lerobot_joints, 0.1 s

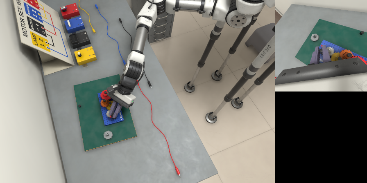R joints 49 86 -96 100 -119 45 35, 894 79 868, 63 32 -71, 45 -89 0, 11. Torso joints 613. Base. Camera 938 431 1756, -19 -40 -89, -89 46 -2
{"j1.pos": 49.0, "j2.pos": 85.9, "j3.pos": -96.1, "j4.pos": 99.6, "j5.pos": -119.1, "j6.pos": 45.4, "j7.pos": 35.3, "grip.pos": 10, "t1.pos": 612.8, "forward.pos": 0.0, "left.pos": 0.0, "turn_left.pos": 0.0}

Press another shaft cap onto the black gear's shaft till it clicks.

{"j1.pos": 49.1, "j2.pos": 85.9, "j3.pos": -96.0, "j4.pos": 99.8, "j5.pos": -119.2, "j6.pos": 45.4, "j7.pos": 35.4, "grip.pos": 0, "t1.pos": 612.9, "forward.pos": 0.1, "left.pos": 0.0, "turn_left.pos": 0.0}
